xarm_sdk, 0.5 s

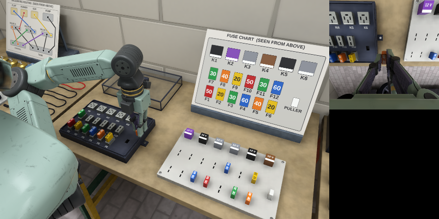R 528 -44 108, 0 -1 -100, 2 -100 1, 11. Base. Camera 80 -411 675, 65 39 -65, 47 -88 -5
arm.set_servo_cartesian([528.0, -43.5, 108.1, 179.5, 0.3, 1.0])
arm.set_gripper_position(78)
base.move(0.0, 0.0, 0.0)

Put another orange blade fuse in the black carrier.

arm.set_servo_cartesian([539.0, 82.6, 107.9, 179.9, 0.3, 1.0])
arm.set_gripper_position(1)
base.move(0.1, 0.0, 0.0)
